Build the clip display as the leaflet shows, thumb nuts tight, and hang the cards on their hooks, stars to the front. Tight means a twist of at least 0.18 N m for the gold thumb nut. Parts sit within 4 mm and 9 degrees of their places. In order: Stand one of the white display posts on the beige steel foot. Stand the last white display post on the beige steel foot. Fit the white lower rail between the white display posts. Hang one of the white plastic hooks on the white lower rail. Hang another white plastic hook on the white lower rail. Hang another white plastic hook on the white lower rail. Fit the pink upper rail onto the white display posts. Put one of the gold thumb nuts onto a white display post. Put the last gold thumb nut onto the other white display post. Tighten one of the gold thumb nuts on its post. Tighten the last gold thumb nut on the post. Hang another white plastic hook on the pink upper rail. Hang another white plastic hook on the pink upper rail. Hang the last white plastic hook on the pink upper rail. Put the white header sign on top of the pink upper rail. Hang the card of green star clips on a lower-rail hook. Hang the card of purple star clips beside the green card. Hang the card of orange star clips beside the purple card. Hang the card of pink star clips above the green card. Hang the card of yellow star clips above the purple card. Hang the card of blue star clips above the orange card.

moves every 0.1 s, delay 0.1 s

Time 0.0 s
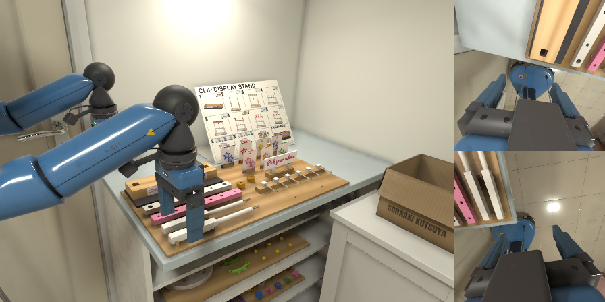C522 R481592379500600500561500421094e414557342 L421592452500600500561500421094e350557425

hold
B500498501
B500494505
B499488511
B499482517
B499476522
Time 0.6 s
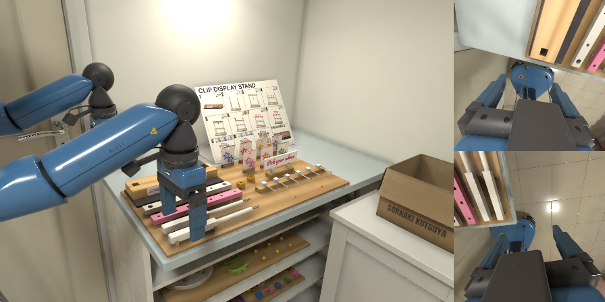C522 R482592379500600500563500423094e416557341 L421592451500600500563500423094e350557423

B498471526
B498466531
B498461536
B499458540
B499454543
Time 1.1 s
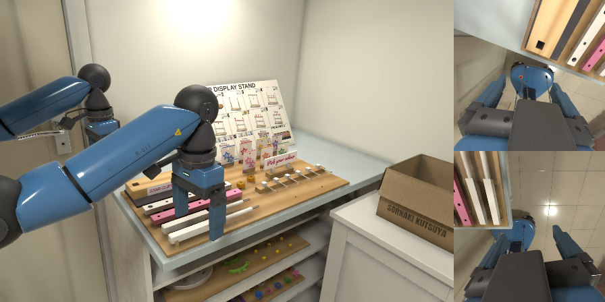C522 R490592380500600500572500430094e428557335 L421592444500600500572500430094e354557409

B499450546
B498447548
B498445550
B498444552
B499443553
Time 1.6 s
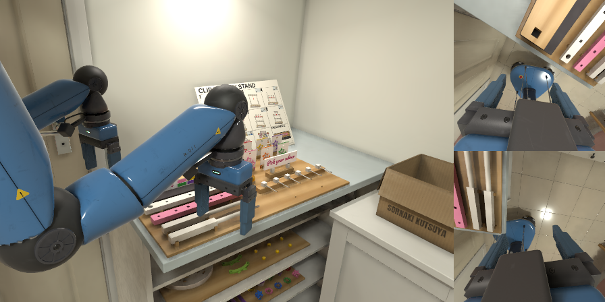C522 R503592383500600500583500445094e449557328 L423592434500600500583500445094e363557388

B499443552
B498443552
B498445552
B499446550
B499448547
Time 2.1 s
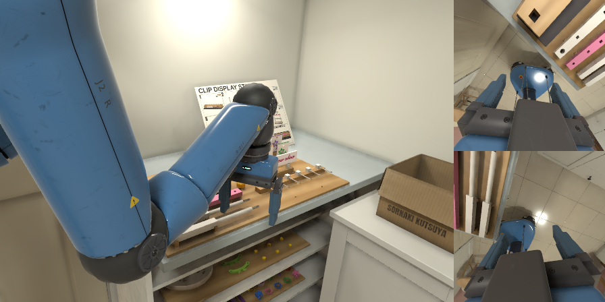C522 R515592390500600500593500462094e473557324 L427592423500600500593500462094e377557366

B498451545
B498456542
B498459538
B498463534
B499468529
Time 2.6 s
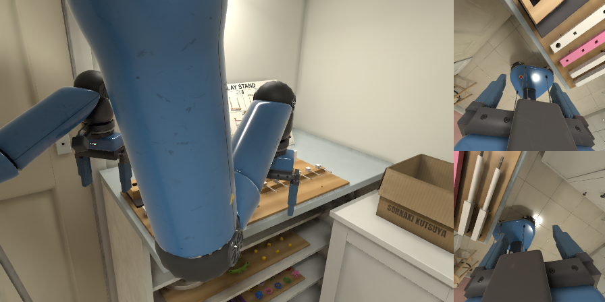C522 R525592396500600500597500478094e494557325 L432592415500600500597500478094e392557350

B499473525
B499479520
B499485514
B499490509
R498499500
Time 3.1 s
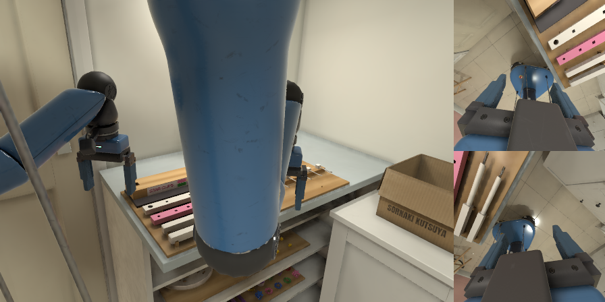C522 R529592400500600500599500485094e505557327 L435592412500600500599500485094e401557343

B500496504
B501491508
B501484515
B501477521
B502470527
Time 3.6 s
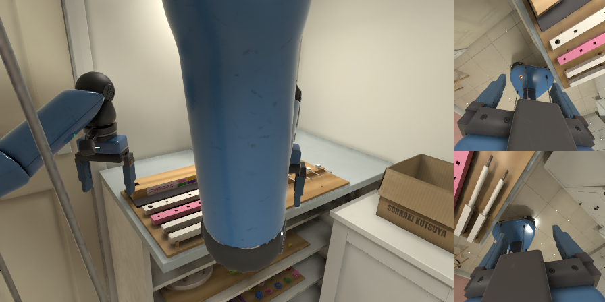C522 R529592403500600500599500489094e509557329 L435592411500600500599500489094e405557342

L503499499 B503464533
B503459539
B504455543
B505451547
B505447550
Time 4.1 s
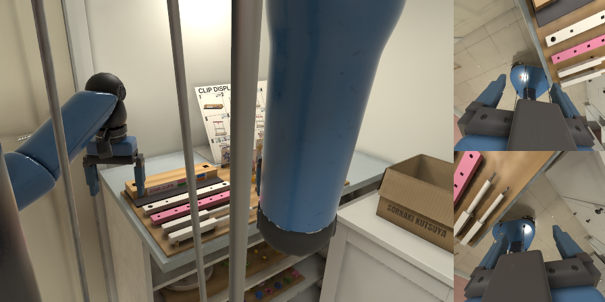C522 R536592413500600500600500503094e524557336 L442592408500600500600500503094e420557335

B505444553
B505442555
B506440557
B506440557
B506440557
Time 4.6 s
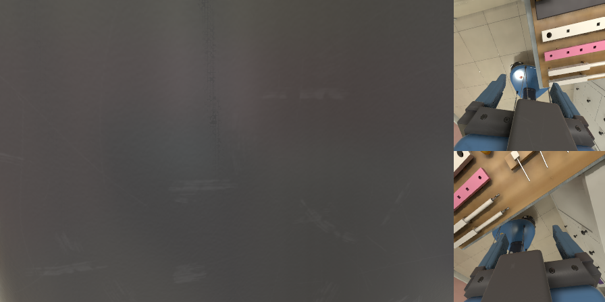C522 R542592430500600500597500524094e546557352 L451592405500600500597500524094e443557329

B506441556
B506442555
B505445552
B504448549
B504452545
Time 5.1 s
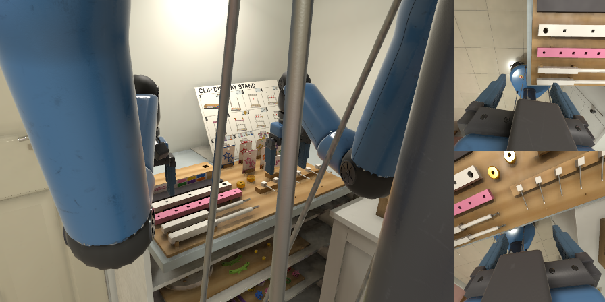C522 R544592448500600500590500544094e564557372 L460592405500600500590500543094e469557329

B504457541
B503462536
B502467531
B502473526
B502480520
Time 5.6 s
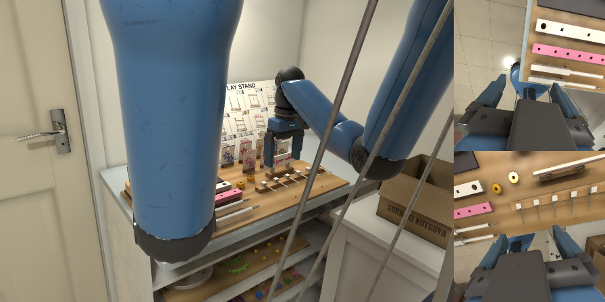C522 R543592460500600500583500556094e574557389 L466592405500600500583500556094e487557332

B501486513
B500493506
hold
hold
B499499499
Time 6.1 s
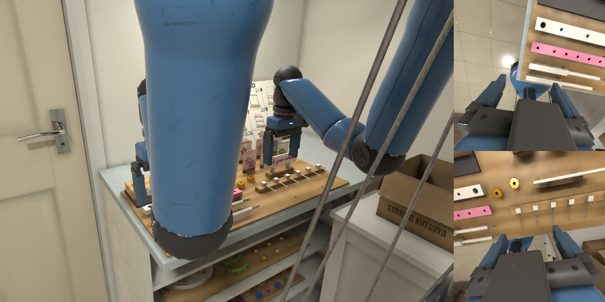C522 R542592462500600500581500559094e577557394 L467592406500600500581500558094e491557333

B497497496
B494494492
B494495493
hold
hold
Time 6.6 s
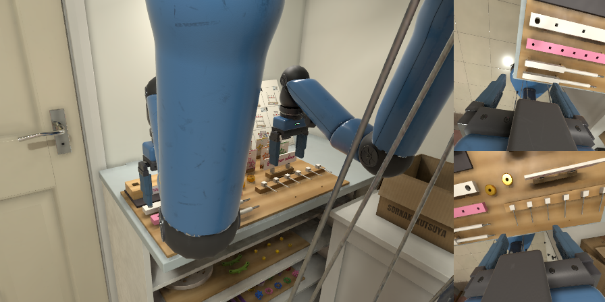C522 R548592462500600500582500557094e580557393 L472592406500600500582500557094e494557333

hold
hold
hold
hold
hold
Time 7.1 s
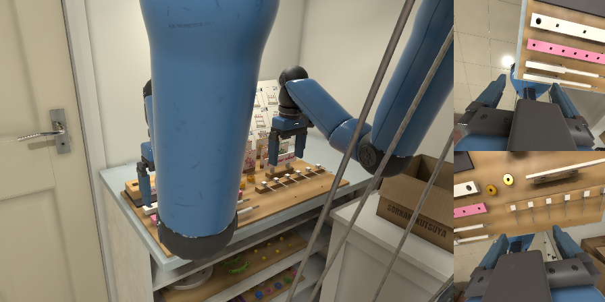C522 R547592462500600500582500557094e580557393 L470592406500600500582500557094e494557333

hold
hold
hold
R493502496498504501500 L492500497
R487504491497509502460 L485500492
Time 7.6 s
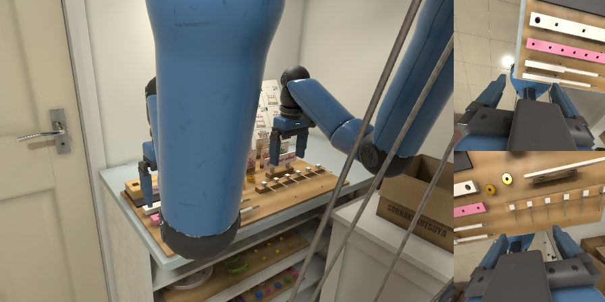C522 R547592462500600500583500556094e581557393 L471592406500600500582500557094e494557333

R481505487495513503460 L473500485
R477506484493516504460 L462499480
R475506483492516504500 L455499477
R474506483491516503460 L453500476
R475506483490516502460 L452501475
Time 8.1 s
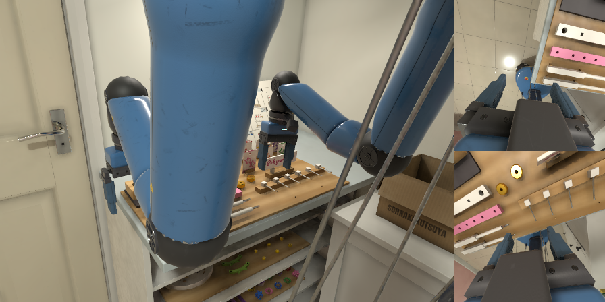C522 R535595453493599489594511532064e579557393 L452592396500600500582499557094e491557330

R477506484490516502473 L454500477
R477505484489515502500 L462499481
R477505484488514501500 L470499484
R476506484489515501500 L479500489
R476506484490516502500 L487500494
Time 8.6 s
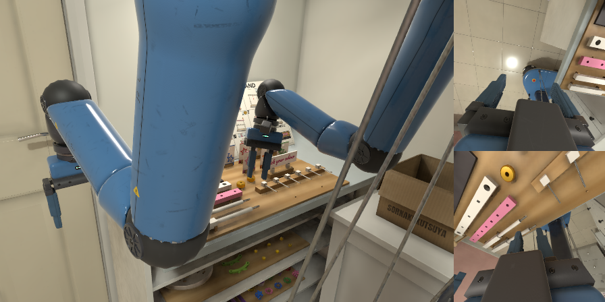C522 R522599444485595472599515501030e576556395 L432592385501600500582499557094e485557330

R475505484490516502500 L494499497
R475505484491516502500
R474505484491516503500
R474506484491516503500
R475506484491517502500
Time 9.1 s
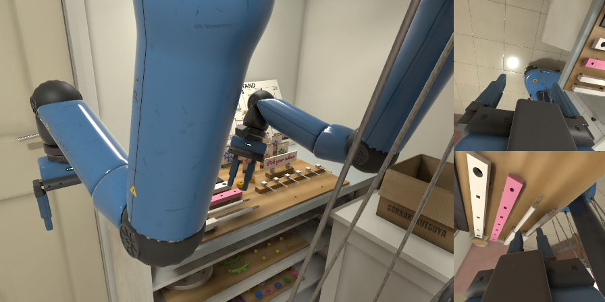C522 R508602435472588461593516468030e574556395 L430592383500600500582500557094e484556330

R475506484491517502500 L500500500
R474505485491516503500
R474505485491516503500
R475506485491517502500
R475506485490517502500
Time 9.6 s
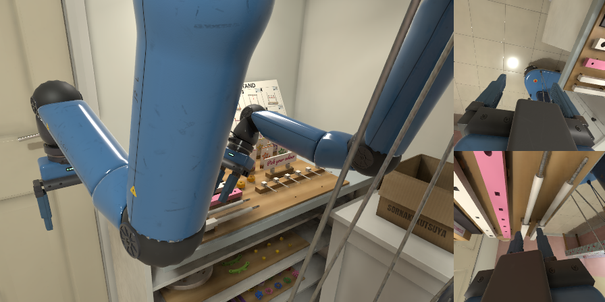C522 R494605426457580458578510438030e574556392 L430592384500600500582500557094e484556330

R475505486491516503500
R476505487492515503500
R482503490494512502500
R489502493496508501500
R495501497498504501500
